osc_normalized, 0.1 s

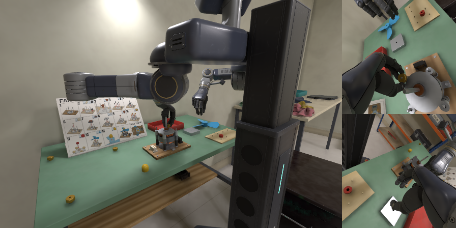R 319 -194 151, 0 0 -100, -34 94 0, 40, tips 15 19 124, 24 74 125, 6 74 125, -10 41 66, -21 39 59. L 357 30 112, 3 11 -99, -21 97 10, 13, tips 12 -31 124, 24 -62 125, 7 -56 123, -10 -40 64, -21 -39 57. Base. Camera -312 503 388, 78 -58 -26, -60 -80 -2

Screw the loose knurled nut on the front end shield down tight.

[0.000, 0.000, 0.000, 0.000, 0.000, 0.000, 0.18, 0.000, 0.000, 0.000, 0.000, 0.000, 0.000, 0.000, 0.000, 0.000, 0.000, 0.000, 0.000, 0.000, 0.000, 0.000, -0.004, -0.003, 0.001, -0.001, -0.001, -0.184, 1.00, 0.007, -0.019, -0.016, -0.004, 0.017, -0.009, -0.001, 0.007, -0.008, 0.000, 0.000, -0.008, 0.003, 0.000, -0.008, 0.000, 0.000, 0.000]
